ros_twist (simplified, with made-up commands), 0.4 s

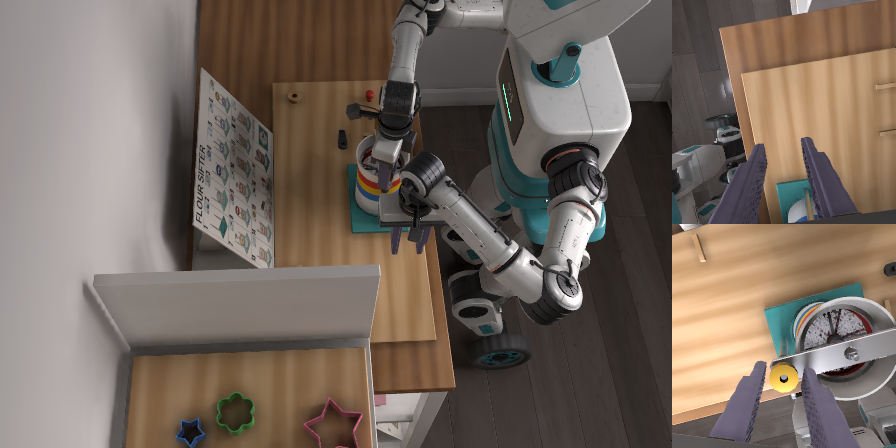R 414 124 229, 0 0 -100, -41 -91 0, 39. L 394 323 270, -1 0 -100, 100 -1 -1, 38. Base. Camera 602 1020 1569, -5 -50 -86, -100 5 2

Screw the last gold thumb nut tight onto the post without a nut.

right_twist: {linear: {x: -0.001, y: 0.000, z: 0.001}, angular: {x: 0.00, y: -0.02, z: 1.91}}
right_gripper: {position: 0.000}
left_twist: {linear: {x: 0.000, y: 0.000, z: 0.000}, angular: {x: 0.00, y: 0.00, z: 0.00}}
left_gripper: {position: 0.038}
cmd_vel: {linear: {x: 0.000, y: 0.000}, angular: {z: 0.000}}
